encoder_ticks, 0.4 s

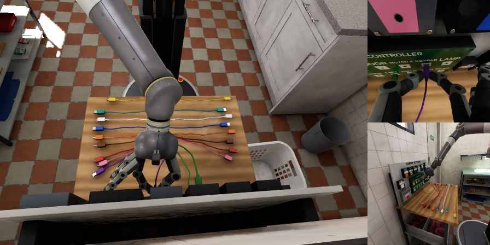R joints 45 73 44 104 43 -45 35, 742 -118 949, 67 -14 -73, -20 -98 0, 8, tips 0 -23 174, 30 117 164, 0 9 177, -30 117 164. Torso joints 968. Camera 863 -119 1565, -45 17 -88, 16 98 11
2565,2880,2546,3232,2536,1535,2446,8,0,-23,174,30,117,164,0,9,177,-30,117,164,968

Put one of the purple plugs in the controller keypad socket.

2547,2881,2538,3197,2550,1560,2426,0,0,11,158,30,104,172,0,-39,141,-30,104,172,968
